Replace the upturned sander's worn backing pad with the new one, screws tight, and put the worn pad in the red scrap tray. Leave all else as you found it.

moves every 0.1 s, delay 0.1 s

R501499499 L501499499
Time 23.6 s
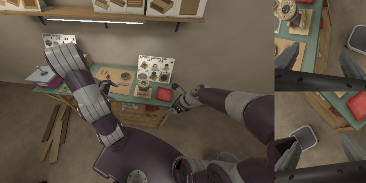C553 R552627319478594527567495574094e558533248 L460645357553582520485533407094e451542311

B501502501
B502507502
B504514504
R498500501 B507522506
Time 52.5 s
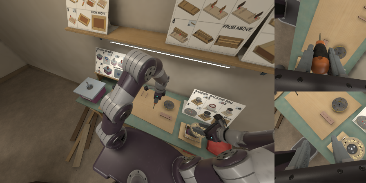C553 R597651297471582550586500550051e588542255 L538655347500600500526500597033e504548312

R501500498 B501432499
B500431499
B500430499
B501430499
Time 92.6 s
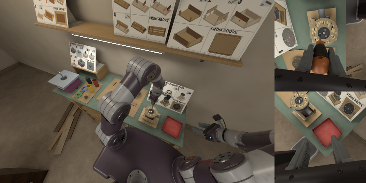C553 R597653297471582550586500550051e587544255 L536667350500600500440500420033e505556317

L499500500499443499500
L499500500500443499500
L499500499500443500500
L499500499500446500500
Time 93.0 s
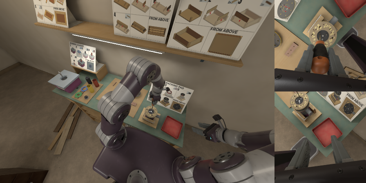C553 R597653297471582550586500550051e587544255 L536667350500600500518500402033e505556317

L499500499500466500500
L499500500500487500500
hold
hold
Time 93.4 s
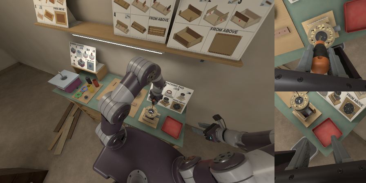C553 R597653297471582550586500550051e587544255 L536667350500600500556500417033e505556317

L499498499500503500500
L499496499500506500500
L499494499501507500500
L498493499500509500500
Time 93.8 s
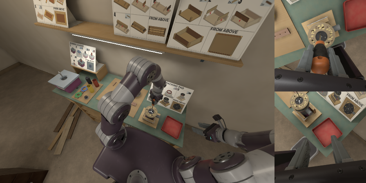C553 R597653297471582550586500550051e587544255 L536667350500600500552500414033e505556317

L498495499500515500500
L499497499500522500500
L499499498500536500500
L499499497500549500500
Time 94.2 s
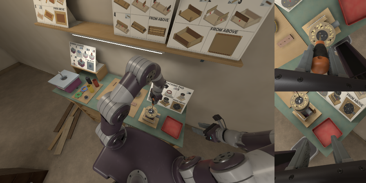C553 R597653297471582550586500550051e587543255 L536665350500600500528500404033e505555316

L499499496500556500500
L499499496500557500500
L498499497500557500500
L499499497500557500500
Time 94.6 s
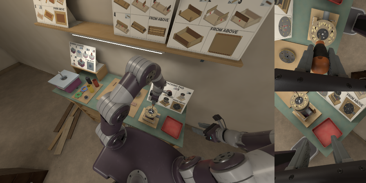C553 R597653297471582550586500550051e587544255 L536665349500600500450500413033e504555316

L499499497500557500500
L499499497500557500500
L499499497501557500500
L499499497501558500500
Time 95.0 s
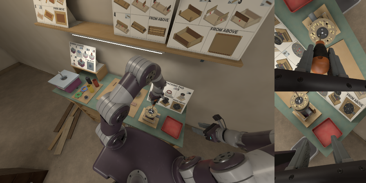C553 R597653297471582550586500550051e587544255 L536665348500600500402500478033e504554315

L499499496501557501500
L499499497500557501500
L499499497500557501500
L499499497500557500500
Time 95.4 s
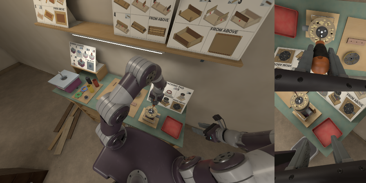C553 R597653297471582550586500550051e587544255 L536665347500600500418500557033e505554315

L498499497501557500500
L498499497501557500500
L498499496500558501500
L499499496500557501500
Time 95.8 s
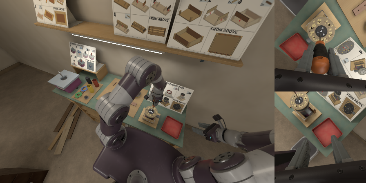C553 R597653297471582550586500550051e587544255 L536665346500600500487500599033e504554314

L499499497500557500500
L499499497501557500500
L499499497501558500500
L499499497500557500500
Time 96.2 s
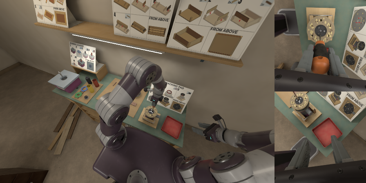C553 R597653297471582550586500550051e587544255 L536665345500600500565500576033e504554313

L499499497500557500500
L499499497501557500500
L499499497501557500500
L499499497500556500500
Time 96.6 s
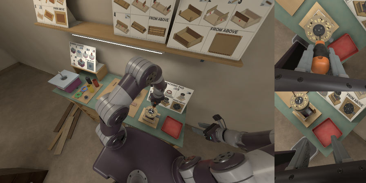C553 R597653297471582550586500550051e587544255 L536665344500600500600500504033e505553313

L499499497500546500500
L498499498500533500500
L498499498500517500500
L498499499500506500500
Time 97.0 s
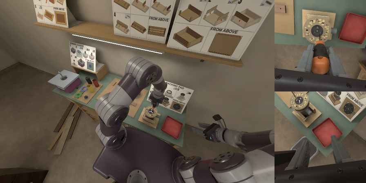C553 R597653297471582550586500550051e587544255 L536665343500600500585500447033e505553313

hold
hold
L500501499
L500503499
L500503500
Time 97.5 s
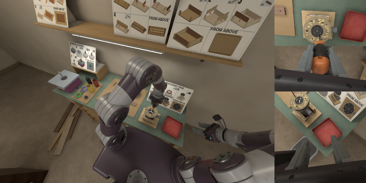C553 R597653297471582550586500550051e587544255 L536666343500600500584500445033e505554313

L499502500
L498503499
L498505499500497500500
L499503499500478500500
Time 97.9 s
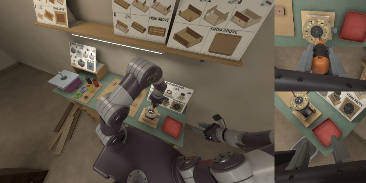C553 R597653297471582550586500550051e587544255 L537667343500600500584500445033e505555313

L499501499500457499500
L498500500500446499500
L498500500500444499500
L499500500500444499500
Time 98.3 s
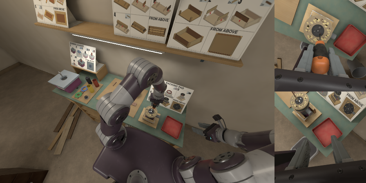C553 R597653297471582550586500550051e587544255 L536668343500600500600500493033e506555314

L499500499500445500500
L499500500500444500500
L498500500500444499500
L498500500500444499500
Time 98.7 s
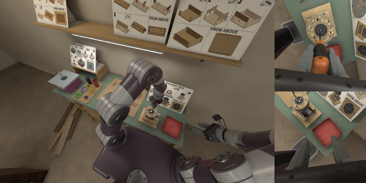C553 R597653297471582550586500550051e587544255 L536668343500600500574500568033e506555314

L498500499500444499500
L499500499500444499500
L499500500499444499500
L499500500499444499500
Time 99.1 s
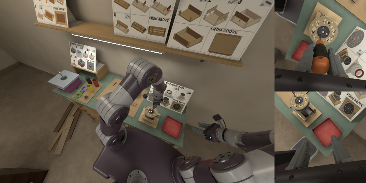C553 R597653297471582550586500550051e587544255 L536668343500600501502499600033e506555314

L499500499499444499500
L499500499500444499500
L499500499500445499500
L499500499500444499500
